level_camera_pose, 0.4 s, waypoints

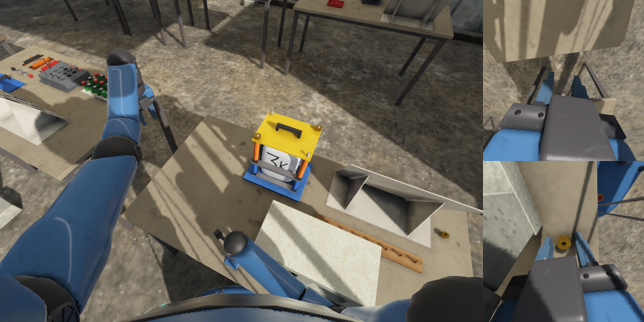R -16 895 179, 0 100 0, -50 0 -86, 45. L -353 576 612, -1 100 1, -71 0 -71, 36. Base. Head 0 54. Camera 910, 0 81 58, 100 0 0
R496724295500600500450500414045 L412644403499600501429500429036 B500500500 E500500

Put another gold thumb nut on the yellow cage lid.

R496724295500600499450500414008
